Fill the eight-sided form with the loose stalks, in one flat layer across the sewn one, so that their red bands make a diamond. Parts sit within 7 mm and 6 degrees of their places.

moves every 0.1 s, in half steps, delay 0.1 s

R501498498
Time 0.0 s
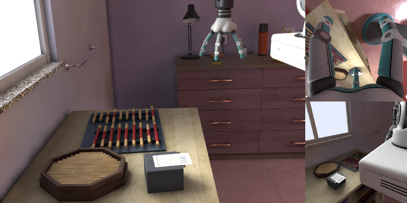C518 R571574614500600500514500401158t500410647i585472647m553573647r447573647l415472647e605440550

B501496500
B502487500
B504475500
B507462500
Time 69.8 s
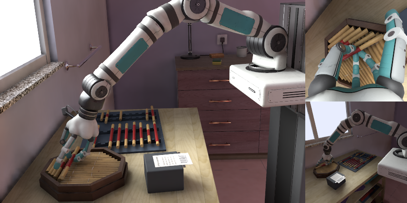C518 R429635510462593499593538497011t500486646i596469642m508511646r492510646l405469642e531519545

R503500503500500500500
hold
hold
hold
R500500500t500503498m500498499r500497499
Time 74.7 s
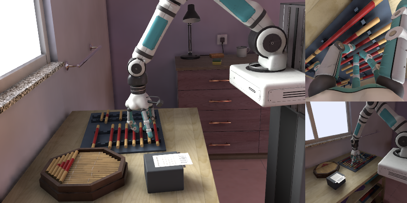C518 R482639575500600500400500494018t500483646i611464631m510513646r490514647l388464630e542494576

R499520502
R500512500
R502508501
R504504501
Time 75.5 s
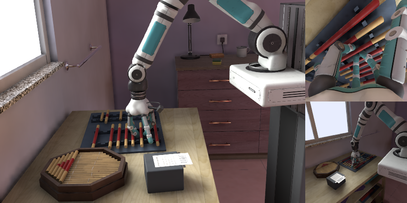C518 R482644575500600500400500494017t500483646i611464631m510513646r490513647l388464630e539497576

hold
Rt500501500m499500500r501499500
Rt500503498i500500499m498498498r502497498l501500501
Rt500504497i497501502m498497497r502496497l504502504
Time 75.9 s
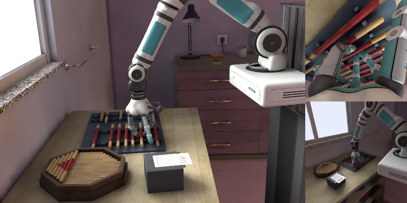C518 R482644575500600500400500494013t500485647i611464631m508512647r492512647l387463629e539497576

Rt500505498i495502504l506502506
R501492502i496501503m498497499l507502506
R501484502i499501501r501497499
R502470501i501500499l504501503
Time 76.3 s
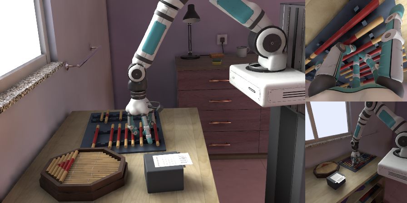C518 R482643575500600500400500494011t500486646i602467638m508511646r493511646l393465635e539497576

R502462501l503501503
R500472500
hold
hold
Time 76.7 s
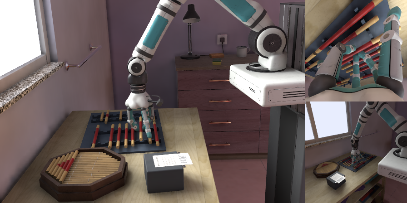C518 R482638575500600500400500494011t500486646i600468640m507511646r493511646l397466638e543493576

R501498502
hold
hold
R497478495501502504500
R492458485501502511500
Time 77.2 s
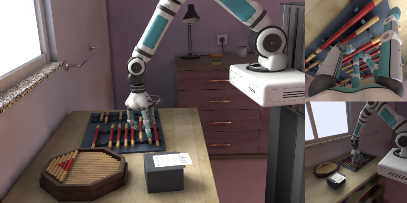C518 R482637575500600500400500494011t500486646i599468640m507511646r493511646l399467639e543493576

R476452460501502513500
R460462436499502510500
R445476417499502510500
R442488413499502512500
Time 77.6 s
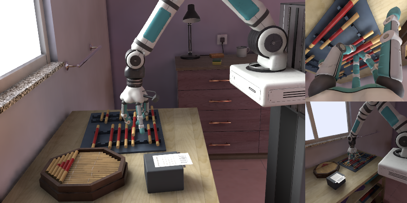C518 R475629565492600500400492496011t500486646i599468640m507511646r493511646l399467639e547489572

R442496411499502512500
R442498413499502512500
R442498413499502512500
R442498413499502512500t500505497i504499497m500497498
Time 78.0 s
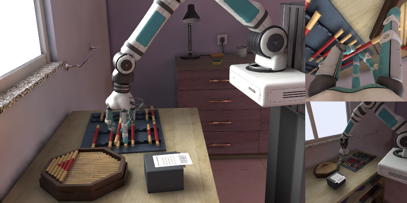C518 R461628546483599500401483498011t500486646i599468640m507511646r493511646l399467639e543494564

R442498413499502512500
R440498412498502514500
R440498412498502514500
R442498413499502512500
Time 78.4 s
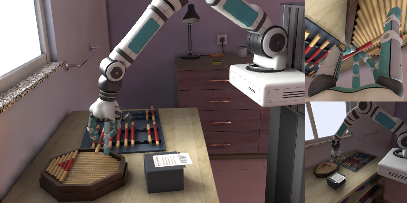C518 R448628526475597500403475500011t500487646i600468640m508511646r493511646l399467639e539501554

R442502413499502512500
R443508417498500514500
R450518429499500512500
R459526447499502512500
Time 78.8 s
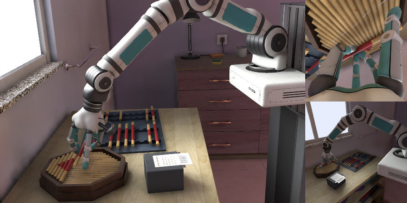C518 R435630508467594500406467501011t500487646i600468640m508511646r493511646l399467639e534513545

R475526472
R490520491
R498508501
R501502504
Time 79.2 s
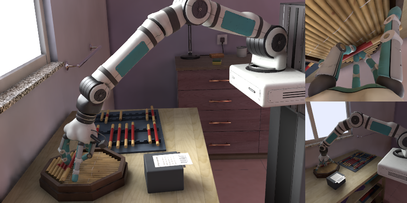C518 R430635502463593501407463502011t500487646i600468640m508511646r493511646l399467639e531522541

hold
hold
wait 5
R501500502t500502499i502499499m500499500r501498499l499500499
R501502502t500501500i501500500m500499500r500499500l499500500
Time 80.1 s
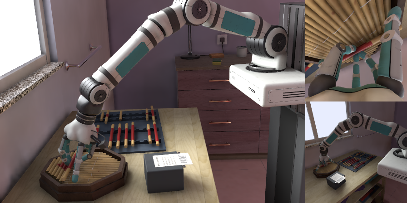C518 R430635502463593500407463502011t500487646i600468640m508511646r493511646l399467639e531523541

Rt500499500m500501500r500501500
Rm501501500r499501500
R497498503t500499500
R495496503t500499500m501501500r499501500l501500501
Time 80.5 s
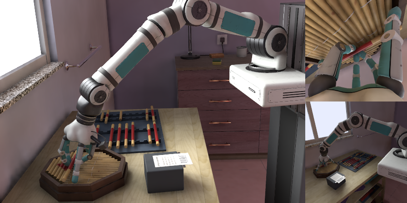C518 R430636502463593500407463502013t500485646i600468640m508512646r492512647l399467639e531523541

Rt500497500m502503500r498503500l500500501
R503492503m502502500
R505486504i506498495r497503500l495498496
R504476507t500501500i509497493m500499500r499500500l492497493
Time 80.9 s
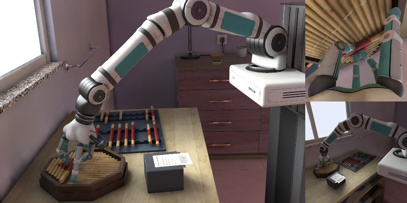C518 R429635502463593500407463502019t500482646i599468640m510514646r491514646l400467640e531523541

R508468529500500492500t500501500i507497495
R515466556501498484500i511496491l495499496
R524474582500498477500m500500501
R528482598501498475500l496499497
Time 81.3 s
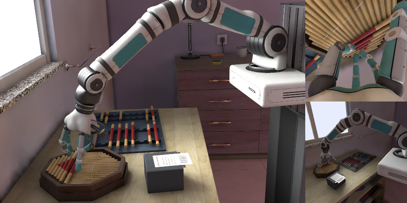C518 R432629510470595500405470501018t500483646i608465634m510513646r490514646l395466636e531518544

R530490606501498473500i503499497l496499497
R532494607501498473500l496499497
R532498607501498473500l496499496
R530498606501498475500l496499496
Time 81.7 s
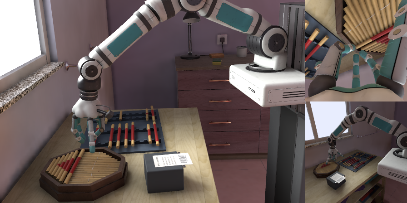C518 R438628532488599501401488499018t500483646i612464630m510514647r490514646l392465633e530513555

R530498606501498475500l496498496
R530498606501498475500
R530502606501498473500
R530508604501498473500
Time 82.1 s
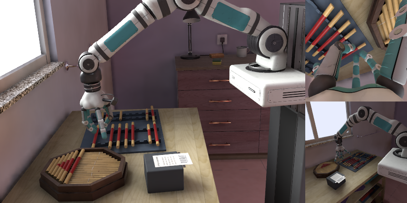C518 R445628555507600501400507497018t500483646i612464629m510514647r490514646l387463629e528512565

R528520598501498475500
R524534584501498475500
R514542552501498473500
R506540523503498476500
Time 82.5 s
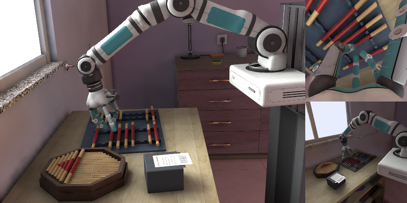C518 R451633574526597501403526496018t500483646i612464629m510514647r490514646l387463629e524519575

R502524507502498486500
hold
hold
hold
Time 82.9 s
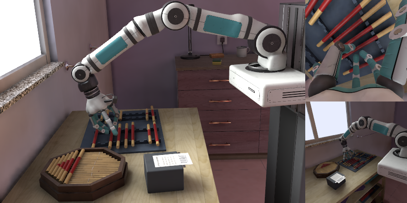C518 R451638575534594502406534495018t500483646i612464629m510514647r490514646l387463629e520530576

hold
hold
R502500499
hold
hold
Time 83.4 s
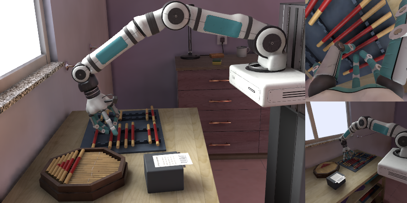C518 R452638575534594502406534495018t500483646i613464629m510514647r490514646l387463629e520530576

hold
R502512501
R502526501
R502528501
R501520502
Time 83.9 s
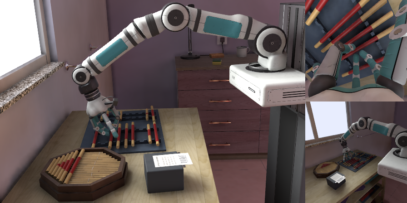C518 R452641575534594502406534495018t500483646i613464629m510514647r490514646l387463629e519532575

R501512502
R501506502
R502502501
hold
